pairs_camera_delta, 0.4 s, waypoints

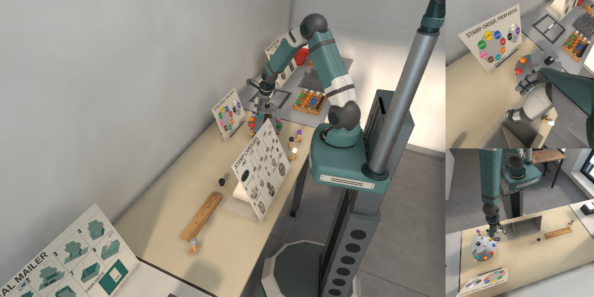R 162 -173 1694, -35 91 21, 25 -13 96, 47, tips 15 16 125, 24 78 126, 7 78 126. Base. Camera 1139, 1 -79 -61

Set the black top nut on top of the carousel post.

position x=-70 y=+92 z=-41 rotation rx=-15.0 ry=+25.0 rz=+10.0 grip=-1 thumb thumb_x=+0 thumb_y=+0 thumb_z=+0 index index_x=+0 index_y=+0 index_z=+0 | base forward=+0 left=+0 turn_left=+0.0
